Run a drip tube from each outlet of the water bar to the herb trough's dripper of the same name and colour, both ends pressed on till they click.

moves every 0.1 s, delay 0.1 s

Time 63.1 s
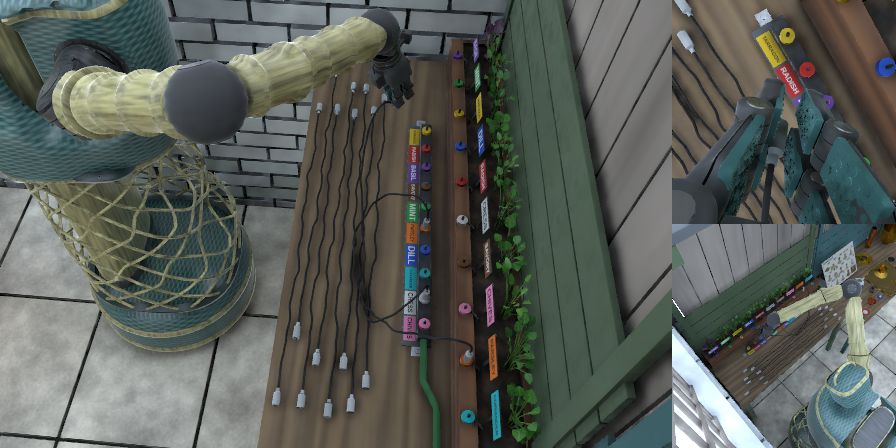C555 R537750513526595518554501416012e453654413

R506492469492527515500
R507492468494527516500
R507494467496526516500
R508495465497527516500
R510497464499528515500
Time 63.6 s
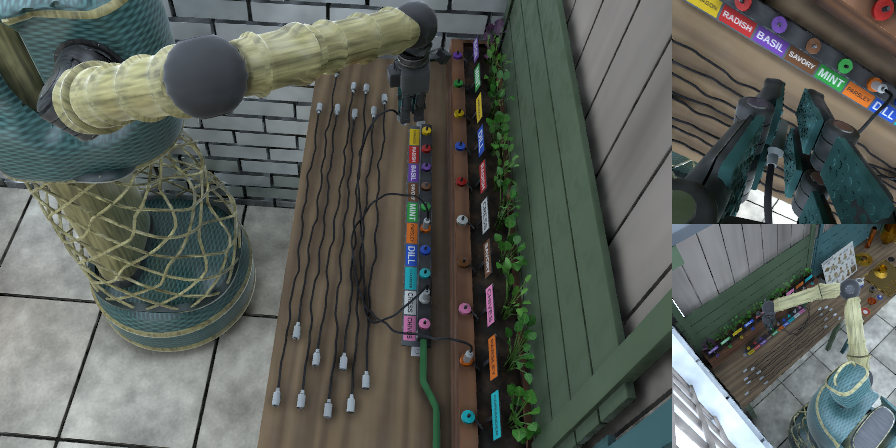C555 R542746493502600501505501400012e454651419

R513499464501528513500
R516502463502529511500
R518503463502529509500
R519504462502529507500
R519505462503529506500
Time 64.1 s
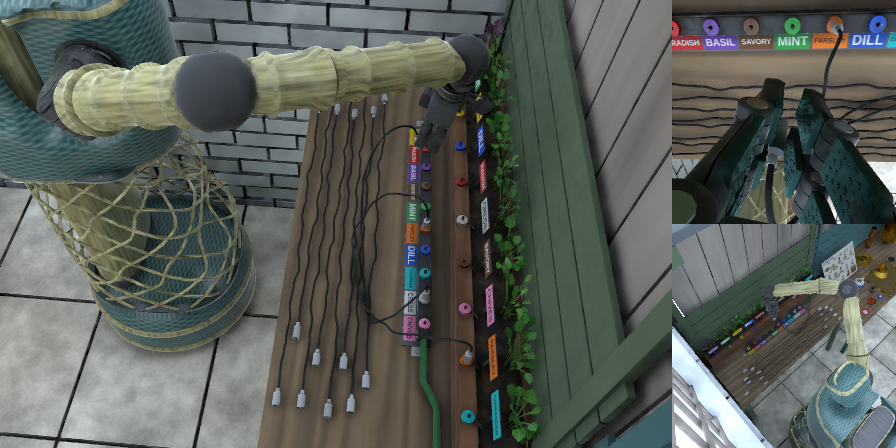C555 R552746472484598509451500413012e457657415

R518505462504530506500
R518505464505530506500
R519508468506529505500
R522510475506529503500e505528483
R523513482506530503500e506535480
